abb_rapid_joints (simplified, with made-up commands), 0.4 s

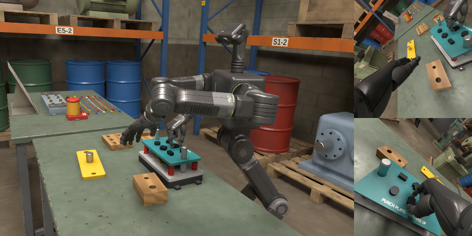R joints 86 -2 -95 117 -133 94 -81, 302 133 119, 0 0 -100, 94 34 0, 9, tips 15 30 124, 15 63 125, 7 45 63, -10 43 56, -22 41 51. L joints 114 74 -109 80 -53 73 121, 460 430 217, 0 0 -100, -50 87 0, 23, tips 69 -88 86, 31 -122 114, 6 -130 121, -20 -123 115, -44 -104 100. Torso joints 335. Base. Camera 531 1344 589, -18 -95 -27, -98 17 5
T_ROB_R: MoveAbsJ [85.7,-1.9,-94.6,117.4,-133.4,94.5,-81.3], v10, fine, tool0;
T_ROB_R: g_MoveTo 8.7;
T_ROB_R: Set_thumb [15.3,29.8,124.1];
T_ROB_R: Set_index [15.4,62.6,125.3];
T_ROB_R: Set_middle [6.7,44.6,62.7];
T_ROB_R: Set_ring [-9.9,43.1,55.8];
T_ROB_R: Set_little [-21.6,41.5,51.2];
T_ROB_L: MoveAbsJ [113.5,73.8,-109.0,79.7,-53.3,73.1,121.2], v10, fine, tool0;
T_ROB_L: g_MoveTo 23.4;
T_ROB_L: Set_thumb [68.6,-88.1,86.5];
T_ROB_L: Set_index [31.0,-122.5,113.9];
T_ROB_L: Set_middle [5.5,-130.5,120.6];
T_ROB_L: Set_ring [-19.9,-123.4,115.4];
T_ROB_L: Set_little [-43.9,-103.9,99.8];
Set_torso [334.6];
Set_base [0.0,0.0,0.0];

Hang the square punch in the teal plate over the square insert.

T_ROB_R: MoveAbsJ [86.6,-1.8,-93.4,117.7,-131.9,95.0,-81.6], v20, fine, tool0;
T_ROB_R: g_MoveTo 10.6;
T_ROB_R: Set_thumb [15.4,28.8,124.1];
T_ROB_R: Set_index [15.5,63.6,125.3];
T_ROB_R: Set_middle [6.6,44.1,63.3];
T_ROB_R: Set_ring [-10.2,42.6,55.9];
T_ROB_R: Set_little [-21.0,41.0,51.6];
T_ROB_L: g_MoveTo 23.0;
T_ROB_L: Set_thumb [68.8,-87.9,86.6];
T_ROB_L: Set_index [31.2,-122.1,114.7];
T_ROB_L: Set_little [-44.2,-103.5,99.9];
